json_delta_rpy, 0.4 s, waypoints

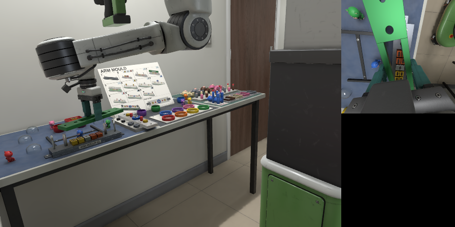R 680 239 909, 0 0 -100, -93 -37 0, 58. Base. Camera -297 473 1171, 82 -51 -27, -54 -84 -7

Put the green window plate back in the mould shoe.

{"arm": {"position": {"x": -15.4, "y": 41.4, "z": -2.4}, "rotation": {"roll": -0.1, "pitch": 0.0, "yaw": -13.4}, "grip": 0.51}, "base": {"forward": 0.0, "left": 0.2, "turn_left": 0.0}}
